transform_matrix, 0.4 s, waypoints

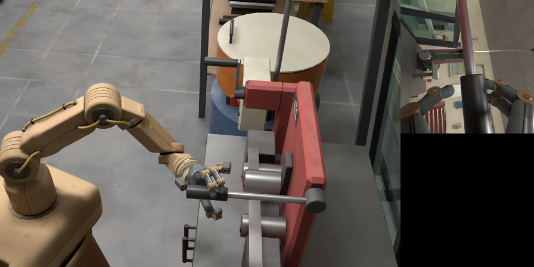R 127 -453 1177, -55 -80 26, 20 17 96, 30, tips 0 -25 109, 10 22 109, -10 18 107. Camera -421 -660 1891, 67 31 -67, 45 -89 3
matrix: 0.811 0.199 -0.550 0.127 -0.581 0.172 -0.795 -0.453 -0.064 0.965 0.255 1.177; gripper: 0.030; thumb: 0.000 -0.025 0.109; index: 0.010 0.022 0.109; middle: -0.010 0.018 0.107

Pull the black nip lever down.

matrix: 0.806 0.283 -0.520 0.133 -0.569 0.126 -0.813 -0.449 -0.165 0.951 0.263 1.187; gripper: 0.035; thumb: 0.000 -0.029 0.109; index: 0.010 0.013 0.098; middle: -0.010 0.028 0.109
